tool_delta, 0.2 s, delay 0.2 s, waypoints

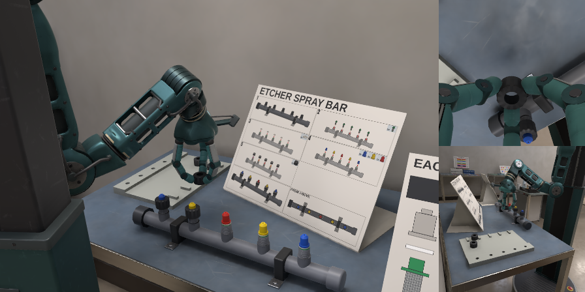R -71 435 922, 0 100 1, -22 1 -97, 25, tips 0 -21 152, 18 10 152, -18 10 152. Base. Camera 556, -2 37 93, 100 6 0

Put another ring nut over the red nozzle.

R582621478498500522486t500515493i481489490m518489490 B500500500
